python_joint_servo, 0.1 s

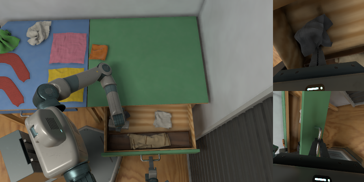R joints -13 54 -11 116 87 -47 34, 440 -268 727, 35 71 -61, -26 -56 -79, 12. L joints 54 19 -93 122 55 -97 159, 348 17 707, -4 2 -100, 84 -55 -5, 2. Torso joints 685. Base. Camera 298 -313 2357, 16 30 -94, 88 -47 1
right.servo_j([-0.232, 0.937, -0.198, 2.019, 1.522, -0.813, 0.597])
right.gripper.move(0.012)
left.servo_j([0.936, 0.328, -1.627, 2.132, 0.966, -1.685, 2.783])
left.gripper.move(0.002)
torso.move(0.685)
base.move(0.000, 0.000, 0.000)

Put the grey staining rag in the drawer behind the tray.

right.servo_j([-0.233, 0.937, -0.199, 2.017, 1.520, -0.814, 0.602])
right.gripper.move(0.006)
left.servo_j([0.964, 0.333, -1.606, 2.181, 0.998, -1.716, 2.813])
left.gripper.move(0.000)
